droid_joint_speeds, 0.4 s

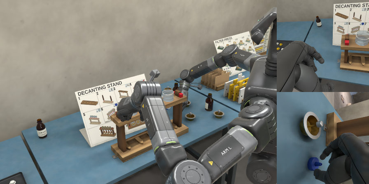R joints 82 56 -120 61 -23 64 25, 477 -365 30, 40 24 -88, -50 86 0, 12, tips 15 27 125, 15 66 125, 7 43 74, -10 40 66, -21 39 60. L joints 72 69 -48 119 82 -73 56, 442 235 346, 0 -42 -91, -100 0 0, 31, tips 15 -15 124, 15 -78 125, 6 -44 74, -10 -40 66, -21 -39 60. Torso joints 338. Base. Camera 1 1025 910, 42 -79 -45, -89 -45 -4

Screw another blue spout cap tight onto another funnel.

[0.00, -0.01, 0.00, -0.01, 0.00, 0.01, 0.00, 0.95, 0.000, 0.017, 0.001, 0.000, -0.011, 0.000, 0.000, 0.000, 0.000, 0.000, 0.000, 0.000, 0.000, 0.000, 0.000, 0.00, 0.00, 0.00, 0.00, 0.00, 0.00, 0.00, 0.68, 0.000, 0.000, 0.000, 0.000, 0.000, 0.000, 0.000, 0.000, 0.000, 0.000, 0.000, 0.000, 0.000, 0.000, 0.000, 0.000, 0.000, 0.000, 0.000]
